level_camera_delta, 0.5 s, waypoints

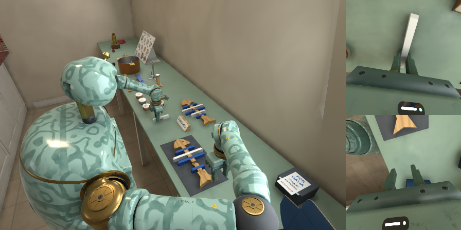R 157 633 498, 0 100 1, 91 0 41, 40. L -131 813 1122, -1 100 0, 41 1 -91, 13. Base. Camera 829, -2 57 82, 100 3 0

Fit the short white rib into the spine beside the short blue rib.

R500500500 L504457491500500500487 B500500500
